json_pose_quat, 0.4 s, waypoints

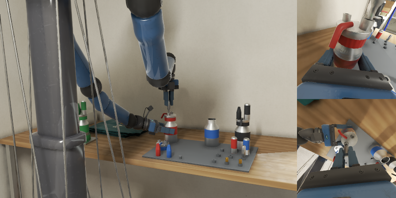R 612 -25 1060, -1 0 -100, 77 -64 -1, 16. L 633 -23 915, 58 -77 -26, -80 -60 0, 71. Base. Camera -775 -730 1338, 85 51 -16, 51 -86 -3
{"right": {"position": [0.612, -0.025, 1.060], "rotation": [0.001, -0.906, -0.423, 0.004], "gripper": 0.016}, "left": {"position": [0.633, -0.023, 0.915], "rotation": [0.272, 0.710, -0.355, 0.545], "gripper": 0.071}, "base": [0.000, 0.000, 0.000]}

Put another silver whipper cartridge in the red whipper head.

{"right": {"position": [0.612, -0.025, 1.050], "rotation": [0.001, -0.906, -0.423, 0.003], "gripper": 0.008}, "left": {"rotation": [0.271, 0.710, -0.355, 0.544], "gripper": 0.060}}
